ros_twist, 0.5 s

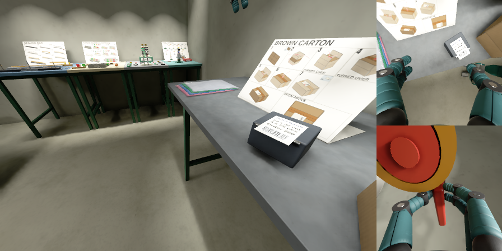R 602 -471 402, 98 -17 1, 0 5 100, 16, tips 0 -18 145, 12 14 145, -12 15 146. L 607 -79 339, 6 -39 -92, -99 -13 -1, 110, tips 0 64 145, 12 -62 147, -12 -63 147. Base. Head 7 32. Camera 198 10 252, 84 10 -53, 11 -99 0

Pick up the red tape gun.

right_twist: {linear: {x: 0.000, y: 0.001, z: 0.000}, angular: {x: 0.00, y: 0.00, z: 0.00}}
right_gripper: {position: 0.001}
right_thumb: {thumb_x: 0.000, thumb_y: 0.000, thumb_z: 0.000}
right_index: {index_x: 0.000, index_y: 0.000, index_z: 0.000}
right_middle: {middle_x: 0.000, middle_y: 0.000, middle_z: 0.000}
left_twist: {linear: {x: 0.000, y: 0.000, z: 0.000}, angular: {x: 0.00, y: 0.00, z: 0.00}}
left_gripper: {position: 0.110}
left_thumb: {thumb_x: 0.000, thumb_y: 0.000, thumb_z: 0.000}
left_index: {index_x: 0.000, index_y: 0.000, index_z: 0.000}
left_middle: {middle_x: 0.000, middle_y: 0.000, middle_z: 0.000}
cmd_vel: {linear: {x: 0.000, y: 0.000}, angular: {z: 0.000}}
head: {pan: 0.00, tilt: 0.00}
